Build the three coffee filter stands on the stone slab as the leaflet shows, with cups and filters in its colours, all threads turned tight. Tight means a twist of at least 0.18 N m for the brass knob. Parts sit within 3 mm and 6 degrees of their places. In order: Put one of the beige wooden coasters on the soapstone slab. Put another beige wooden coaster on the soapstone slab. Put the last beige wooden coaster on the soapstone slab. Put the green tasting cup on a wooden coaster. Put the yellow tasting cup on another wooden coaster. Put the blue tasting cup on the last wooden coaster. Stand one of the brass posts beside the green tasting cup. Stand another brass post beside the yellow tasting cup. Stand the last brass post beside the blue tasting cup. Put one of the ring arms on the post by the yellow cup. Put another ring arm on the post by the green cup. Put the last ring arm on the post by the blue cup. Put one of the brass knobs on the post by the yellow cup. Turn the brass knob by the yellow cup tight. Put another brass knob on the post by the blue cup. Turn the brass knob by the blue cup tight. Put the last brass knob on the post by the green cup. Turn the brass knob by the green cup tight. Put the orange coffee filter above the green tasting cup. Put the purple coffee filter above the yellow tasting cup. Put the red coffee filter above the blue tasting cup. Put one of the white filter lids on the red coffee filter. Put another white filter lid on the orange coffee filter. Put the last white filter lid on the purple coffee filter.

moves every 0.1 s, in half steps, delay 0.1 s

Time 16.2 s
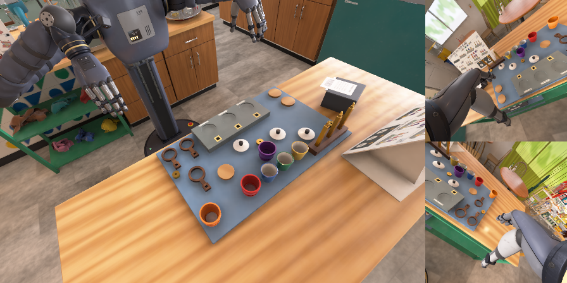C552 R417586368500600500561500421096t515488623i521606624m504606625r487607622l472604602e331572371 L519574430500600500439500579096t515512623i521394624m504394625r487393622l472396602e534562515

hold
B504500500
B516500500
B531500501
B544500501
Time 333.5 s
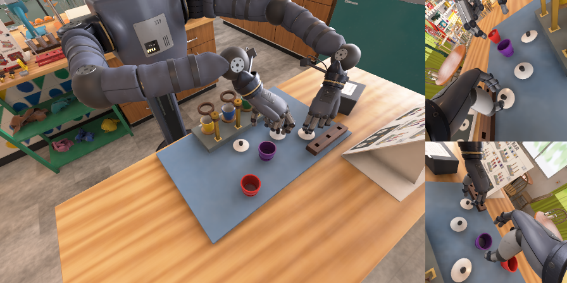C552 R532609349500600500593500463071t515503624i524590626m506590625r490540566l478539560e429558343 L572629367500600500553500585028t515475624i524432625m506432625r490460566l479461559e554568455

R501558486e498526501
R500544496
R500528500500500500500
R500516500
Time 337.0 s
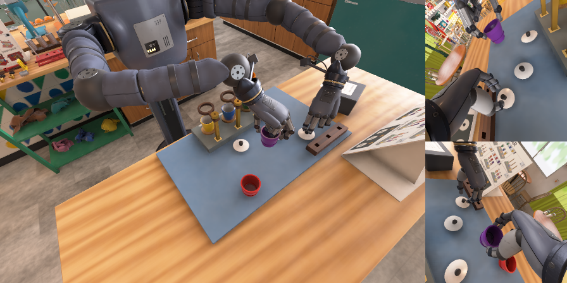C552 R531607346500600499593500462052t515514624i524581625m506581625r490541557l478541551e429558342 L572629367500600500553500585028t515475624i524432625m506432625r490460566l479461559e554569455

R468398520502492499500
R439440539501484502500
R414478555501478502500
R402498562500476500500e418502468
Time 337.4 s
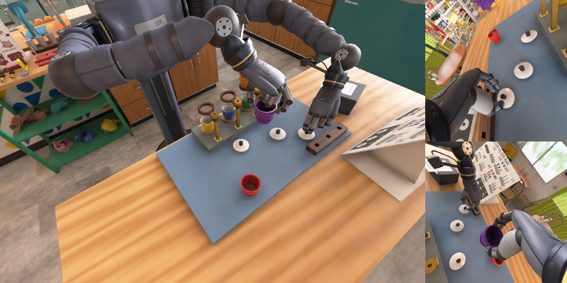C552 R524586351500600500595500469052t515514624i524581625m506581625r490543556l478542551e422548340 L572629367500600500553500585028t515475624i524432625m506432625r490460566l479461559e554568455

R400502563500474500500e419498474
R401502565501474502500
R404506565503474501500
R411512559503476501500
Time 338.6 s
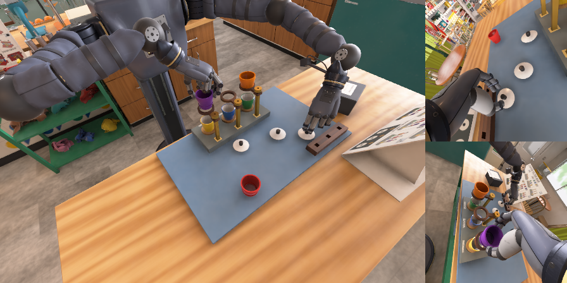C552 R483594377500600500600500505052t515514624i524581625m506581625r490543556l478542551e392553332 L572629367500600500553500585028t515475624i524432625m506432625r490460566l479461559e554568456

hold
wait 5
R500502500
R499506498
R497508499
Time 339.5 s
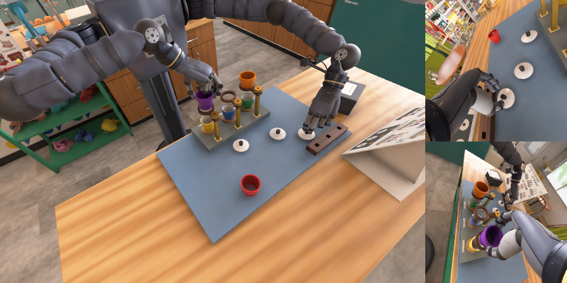C552 R483594377500600500600500505052t515514624i524581625m506581625r490543556l478542551e392553332 L572629367500600500553500585028t515475624i524432625m506432625r490460566l479461559e554568456

R498508501
R498510501
R500510500
R500510500
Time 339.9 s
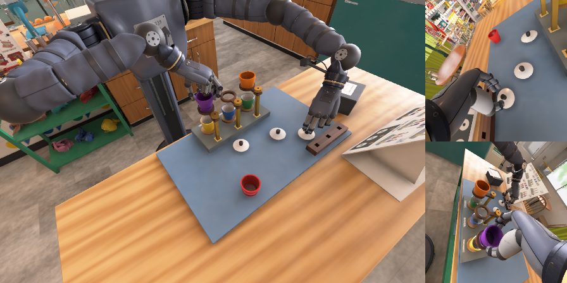C552 R483596377500600500600500505052t515514624i524581625m506581625r490543556l478542551e391554332 L572629367500600500553500585028t515475624i524432625m506432625r490460566l479461559e554568456

R500510500
R500508500
hold
hold
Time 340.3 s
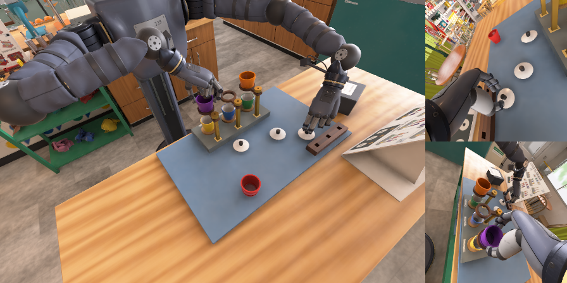C552 R483599377500600500600500505052t515514624i524581625m506581625r490543556l478542551e391556331 L572629367500600500553500585028t515475624i524432625m506432625r490460566l479461559e554568456

hold
hold
hold
hold
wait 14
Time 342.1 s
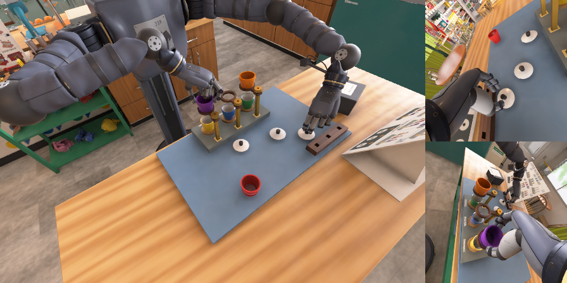C552 R483599377500600500600500505052t515514624i524581625m506581625r490543556l478542551e391556331 L572629367500600500553500585028t515475624i524432625m506432625r490460566l479461559e554568456

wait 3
R498500501
Rt500510499i499495500m500495500
Rt500504500i500498500m500498500
Rt500499500i500501500m500501500
Rt500498500i500502500m500502500
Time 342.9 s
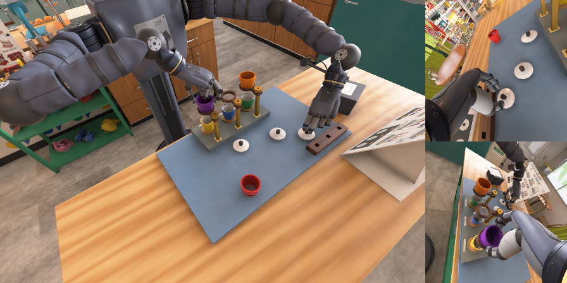C552 R483599377500600500600500505053t515513624i524581626m506581626r490543556l478542551e391556331 L572629367500600500553500585028t515475624i524432625m506432625r490460566l479461559e554568456

Rt500497500i500503500m500503500
Rt500496500i500504500m500504500
Rt500492500i500507500m500507500r500498504l500499503
Rr500499504
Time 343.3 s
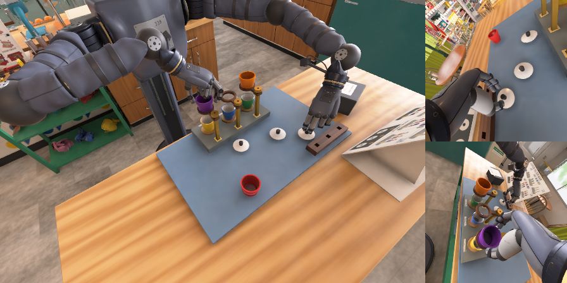C552 R483599377500600500600500505061t515510624i524585626m506585626r490543556l478542551e391556331 L572629367500600500553500585028t515475624i524432625m506432625r490460566l479461559e554568456

Ri500503500r500498507l501498506
Rr500500504l500499503
Rr500500504l500500503
Rr500500502l500500502
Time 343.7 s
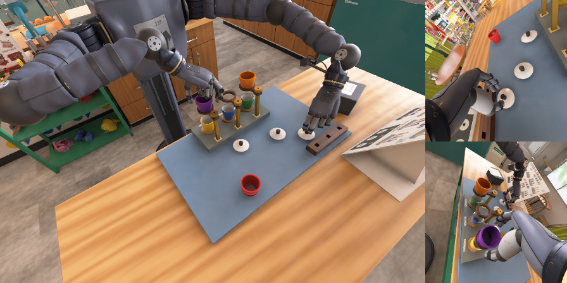C552 R483599377500600500600500505071t515504624i524590626m506590626r490541563l478540557e391556331 L572629367500600500553500585028t515475624i524432625m506432625r490460566l479461559e554568456

R500498500r500500502
R500482500
R503462496r500499501l501500501
R516462471500506500500r500499501
R530476439500512500500
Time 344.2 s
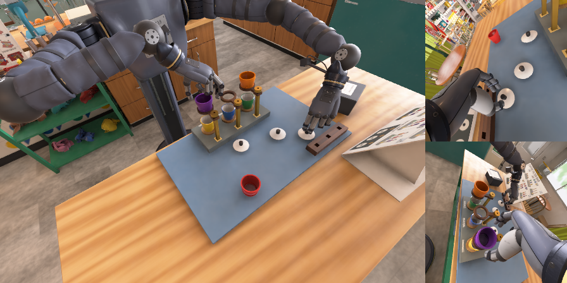C552 R484594376500600500600500504071t515504624i524590626m506590626r490541565l478540558e391554332 L572629367500600500553500585028t515475624i524432625m506432625r490460566l479461559e554568456

R541496417500516500500r500500501l500499501
R546512406500518500500e512504500
R547522405500520500500
R547522405499520498500
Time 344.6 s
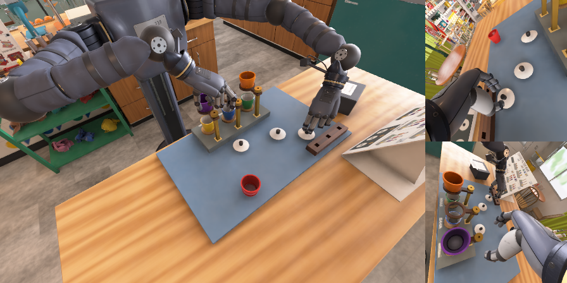C552 R493594357500600500600500492071t515504624i524590626m506590626r490540566l478539559e393554332 L572629367500600500553500585028t515475624i524432625m506432625r490460566l479461559e554568456

R547522405499520498500
R547520405500520500500
R547522405500520500500e540506505
R548524406497520499500
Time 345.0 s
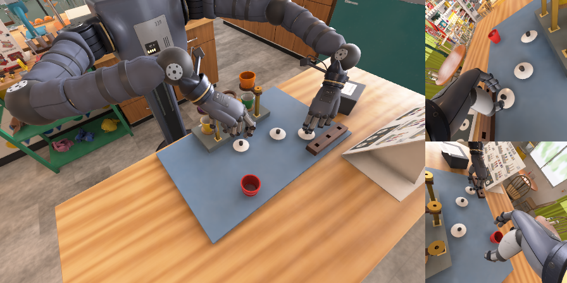C552 R504598337499600501597501477071t515504624i524590626m506590626r490540566l478539559e399557332 L572629367500600500553500585028t515475624i524432625m506432625r490460566l479461559e554568456

R544534416497518499500
R536550429497514499500
R527564446499510498500
R518570462499508498500
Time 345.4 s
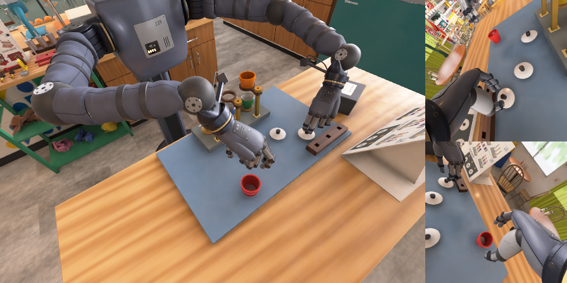C552 R513607320499600501594501465071t515504624i524590626m506590626r490540566l478539559e409560334 L572629367500600500553500585028t515475624i524432625m506432625r490460566l479461559e554568456

R511564478
R506552490497502499500e505520504
R501538497e501510502
R500522500
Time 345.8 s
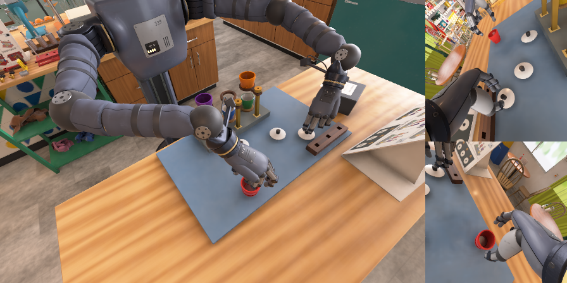C552 R515620315500600500593500463071t515504624i524590626m506590626r490540566l478539559e413567335 L572629367500600500553500585028t515475624i524432625m506432625r490460566l479461559e554568456

R500512500
R501506502
hold
hold
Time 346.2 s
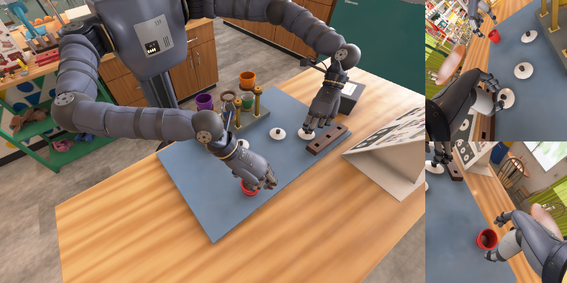C552 R515623315500600500593500463071t515504624i524590626m506590626r490540566l478539559e413568336 L572629367500600500553500585028t515475624i524432625m506432625r490460566l479461559e554568455

hold
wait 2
R500514500
R500528500
R500530500
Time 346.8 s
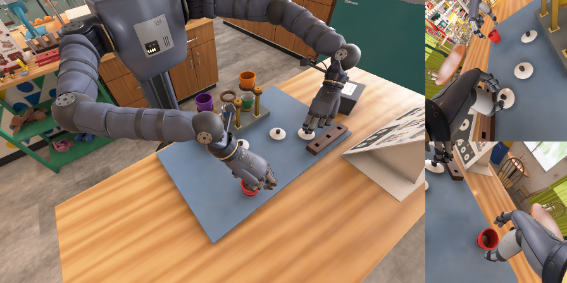C552 R515625315500600500593500463071t515504624i524590626m506590626r490540566l478539559e413569336 L572629367500600500553500585028t515475624i524432625m506432625r490460566l479461559e554568455

R499522498t500504500i500497500m500496500
R498516501t500512500i500489500m500488500
R498508501i500489500m500488500
R500504500t500501500i500500499m500499500
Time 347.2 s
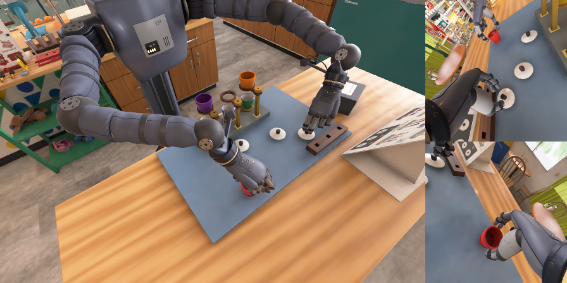C552 R515629315500600500593500463057t515511625i524583626m506582626r490540566l478539559e413572336 L572629367500600500553500585028t515475624i524432625m506432625r490460566l479461559e554568455

Rt500504500i500501500m500500499r500500499l501500499
Rt500509499i499499500m500498499r500500497l501500497
Rt501511499i499495500m500495499
Rt501511499i500494500m500493499r500500497l501500497
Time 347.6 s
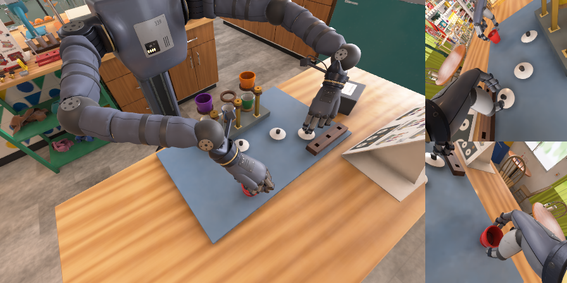C552 R515629315500600500593500463053t515514624i524582625m506582625r490540564l479539558e413572336 L572629367500600500553500585028t515475624i524432625m506432625r490460566l479461559e554568455

Ri500493500m500492499r500500497l501500497
Rt500511499
Rr500500497l500500498
Ri499495499r500500497l500500498
